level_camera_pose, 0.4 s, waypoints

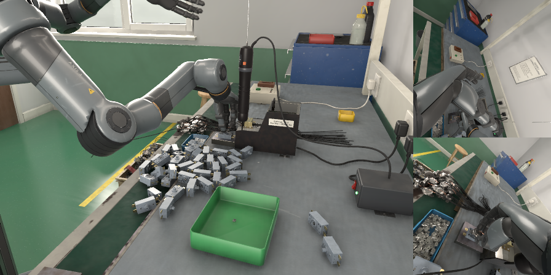R 61 374 970, 7 100 -1, 48 -2 87, 13, tips 16 32 124, 25 62 125, 6 61 125, -13 41 65. L -53 0 1088, 77 18 -62, -52 -39 -76, 96, tips 17 13 122, 29 -106 123, 6 -107 125, -18 -107 121. Camera 431, 0 39 92, 100 0 0
R515593493507600499548498587013t500500500i500500500m500500500r500500500 L487500522577518438448461424096t500500500i500500500m500500500r500500500

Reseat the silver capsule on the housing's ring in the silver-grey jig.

R515593492507600499548498587012i500499500r500500501
